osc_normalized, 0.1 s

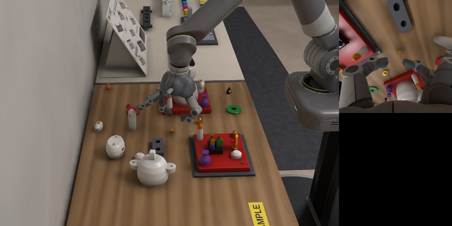R 575 111 73, 5 -4 -100, 84 -53 6, 34, tips 0 -30 158, 30 124 158, 0 28 160, -30 125 157. Base. Camera 647 1365 904, -3 -84 -54, -100 4 0

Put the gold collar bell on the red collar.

[0.025, -0.023, -0.067, 0.000, -0.009, -0.121, 0.55, 0.000, 0.000, 0.000, 0.000, 0.000, 0.000, 0.000, 0.000, 0.000, 0.000, 0.000, 0.000, 0.000, 0.000, 0.000]
